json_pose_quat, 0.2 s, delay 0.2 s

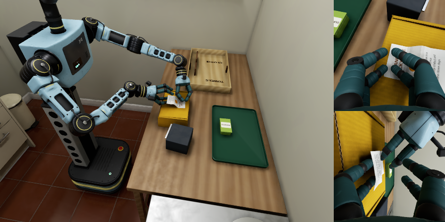R 574 27 980, 91 30 -30, 31 2 95, 50, tips 18 -35 131, 19 31 131, -19 32 131, -19 -32 131. L 660 45 952, 23 -68 -70, -96 -29 -3, 5, tips 19 11 131, 19 -11 131, -19 -11 131, -19 11 131. Base. Camera 708 -824 1679, -12 72 -69, 98 17 0
{"right": {"position": [0.574, 0.027, 0.980], "rotation": [0.326, 0.497, 0.634, 0.494], "gripper": 0.050, "thumb": [0.018, -0.035, 0.131], "index": [0.019, 0.031, 0.131], "middle": [-0.019, 0.032, 0.131], "ring": [-0.019, -0.032, 0.131]}, "left": {"position": [0.660, 0.045, 0.952], "rotation": [0.218, 0.737, -0.554, 0.320], "gripper": 0.005, "thumb": [0.019, 0.011, 0.131], "index": [0.019, -0.011, 0.131], "middle": [-0.019, -0.011, 0.131], "ring": [-0.019, 0.011, 0.131]}, "base": [0.000, 0.000, 0.000]}

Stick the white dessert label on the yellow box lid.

{"right": {"position": [0.541, 0.021, 0.981], "thumb": [0.018, -0.034, 0.131], "middle": [-0.019, 0.031, 0.131], "ring": [-0.019, -0.031, 0.131]}, "left": {"position": [0.659, 0.045, 0.947], "rotation": [0.218, 0.737, -0.555, 0.319], "ring": [-0.019, 0.018, 0.133]}}
